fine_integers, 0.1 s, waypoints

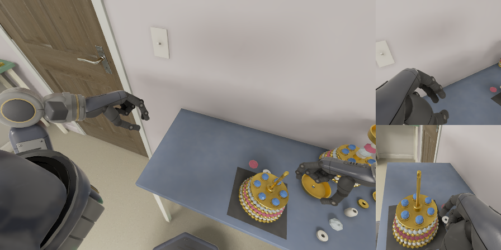R 386 -237 152, -34 27 -90, 59 81 2, 41, tips 15 7 120, 15 83 118, 7 44 74, -10 40 66, -21 39 59. L 342 262 283, 17 -54 -82, -94 17 -30, 19, tips 15 -30 124, 24 -64 125, 6 -64 125, -10 -40 66, -21 -40 59. Base. Camera 104 28 628, 60 23 -76, 36 -93 0
38628,-23663,15193,-8371,-25853,-2203,4144,1520,703,12025,1533,8337,11752,667,4357,7368,-987,3998,6581,-2150,3890,5925,34160,26181,28286,17182,-22349,8249,1943,1506,-2961,12393,2423,-6383,12533,586,-6423,12498,-970,-4032,6578,-2094,-3955,5913,0,0,0

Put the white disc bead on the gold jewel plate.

37507,-25320,13113,-7357,-26147,-1934,3159,1635,1571,10700,1639,7566,10751,664,4364,7324,-990,4001,6527,-2103,3905,5844,34133,26217,28269,17185,-22348,8245,1965,1501,-2959,12390,2422,-6416,12540,586,-6428,12495,-972,-4032,6589,-2146,-3952,5846,-25,-10,-1
